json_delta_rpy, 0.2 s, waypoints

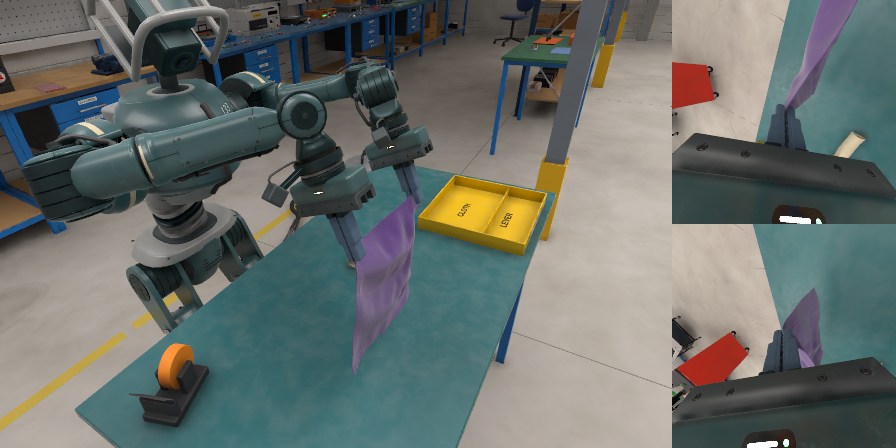R 588 -164 329, 38 -1 -93, -93 0 -38, 1. L 586 64 309, 42 -7 -90, -91 -6 -42, 2. Base. Camera 847 -593 693, -47 70 -53, 84 53 -5

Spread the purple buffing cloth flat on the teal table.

{"right": {"position": {"x": 8.4, "y": -4.0, "z": -6.2}, "rotation": {"roll": 0.0, "pitch": -3.0, "yaw": 0.0}, "grip": 0.03}, "left": {"position": {"x": 10.9, "y": -1.8, "z": 14.0}, "rotation": {"roll": 4.5, "pitch": -0.5, "yaw": -1.5}, "grip": 0.03}, "base": {"forward": 0.1, "left": 0.2, "turn_left": 0.0}}
